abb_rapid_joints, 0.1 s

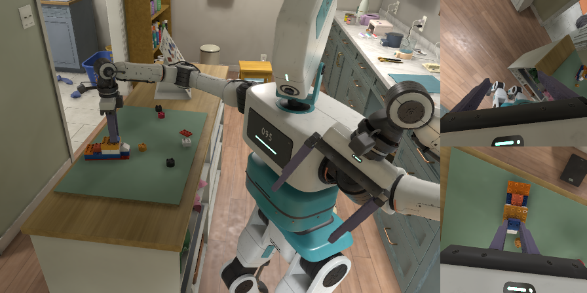R joints 80 72 -66 81 -95 104 28, 455 -508 96, 0 0 -100, -35 -94 0, 30. L joints 45 110 14 128 -40 95 -105, 249 285 321, 35 -26 -90, 40 -83 39, 128. Torso joints 351. Base. Camera 637 645 770, -40 -74 -53, -89 45 4
T_ROB_R: MoveAbsJ [80.1,71.6,-65.9,80.8,-95.3,104.1,28.2], vmax, fine, tool0;
T_ROB_R: g_MoveTo 30.2;
T_ROB_L: MoveAbsJ [44.5,110.1,13.8,128.3,-39.5,95.4,-104.9], vmax, fine, tool0;
T_ROB_L: g_MoveTo 128.0;
Set_torso [350.7];
Set_base [0.0,0.0,0.0];

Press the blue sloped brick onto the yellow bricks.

T_ROB_R: MoveAbsJ [80.3,71.4,-65.8,80.6,-95.4,104.5,28.3], vmax, fine, tool0;
T_ROB_R: g_MoveTo 41.2;
T_ROB_L: MoveAbsJ [44.4,110.3,13.9,128.2,-39.4,95.4,-105.0], vmax, fine, tool0;
